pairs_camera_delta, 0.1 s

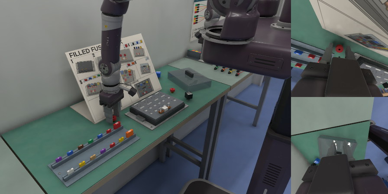R 328 -215 1243, -1 87 49, 73 34 -59, 26. L -131 80 934, -1 87 49, 49 -42 76, 42. Base. Camera 554, 1 -87 -49

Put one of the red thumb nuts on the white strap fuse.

R: position x=+0 y=+0 z=+0 | L: position x=+0 y=+0 z=+0 rotation rx=+0.0 ry=-0.1 rz=+0.1 | base forward=+0 left=+0 turn_left=+0.0
